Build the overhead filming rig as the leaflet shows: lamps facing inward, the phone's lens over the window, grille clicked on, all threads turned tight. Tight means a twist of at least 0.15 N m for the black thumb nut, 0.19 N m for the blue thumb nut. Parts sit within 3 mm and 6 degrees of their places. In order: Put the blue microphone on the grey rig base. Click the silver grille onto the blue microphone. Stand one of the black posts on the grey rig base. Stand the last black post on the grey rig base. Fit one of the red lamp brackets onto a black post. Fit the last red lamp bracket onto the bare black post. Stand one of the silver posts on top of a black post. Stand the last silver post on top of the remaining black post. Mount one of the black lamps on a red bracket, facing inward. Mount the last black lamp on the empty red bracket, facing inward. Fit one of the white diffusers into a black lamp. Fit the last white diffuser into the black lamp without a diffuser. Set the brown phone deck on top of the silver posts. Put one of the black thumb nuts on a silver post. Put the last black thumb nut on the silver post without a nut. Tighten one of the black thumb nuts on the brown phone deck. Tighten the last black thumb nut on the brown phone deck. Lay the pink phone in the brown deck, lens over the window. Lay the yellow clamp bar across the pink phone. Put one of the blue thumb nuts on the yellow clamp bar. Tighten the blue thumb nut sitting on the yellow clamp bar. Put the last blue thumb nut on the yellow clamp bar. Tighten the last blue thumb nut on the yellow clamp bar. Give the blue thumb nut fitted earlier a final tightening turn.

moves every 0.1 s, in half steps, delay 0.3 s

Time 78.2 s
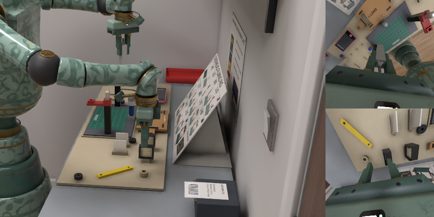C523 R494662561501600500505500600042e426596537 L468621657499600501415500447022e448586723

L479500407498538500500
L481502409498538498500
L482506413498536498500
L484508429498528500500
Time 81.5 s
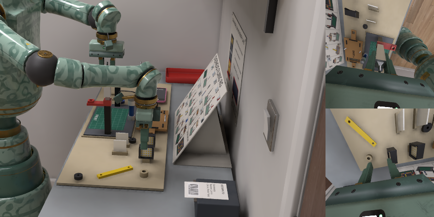C523 R493662557501600500505500600042e425596536 L459630611500600501400500505022e445592680

L498500500500500500520
hold
hold
hold
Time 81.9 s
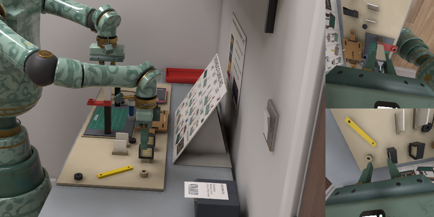C523 R493662557501600500505500600042e425596536 L459633611500600501400500505022e445595680

hold
L498492500
L498480500
L498456500
L500438500
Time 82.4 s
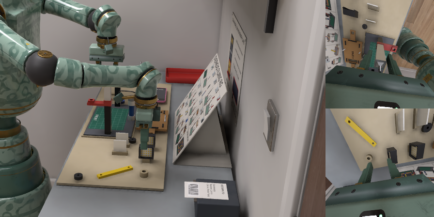C523 R493662557501600500505500600042e425596536 L459633611500600501400500505042e444595680

L500444502
R500500502 L500458504500498500503
R501500518 L503460520500492500500
R502500536 L506460540500486500500
